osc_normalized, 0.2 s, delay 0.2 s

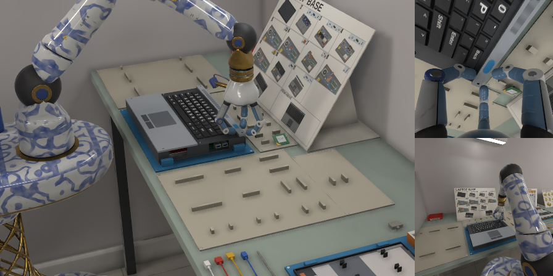R 529 -169 29, -1 0 -100, 100 -1 -1, 32, tips 0 -24 133, 21 12 133, -21 12 133. Base. Camera -65 -1623 832, 29 84 -46, 94 -34 -3

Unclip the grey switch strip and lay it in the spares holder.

[0.000, 0.000, 0.000, 0.000, 0.000, 0.000, 0.68, 0.000, 0.028, 0.000, -0.028, -0.018, 0.000, 0.026, -0.013, 0.000, 0.000, 0.000, 0.000]
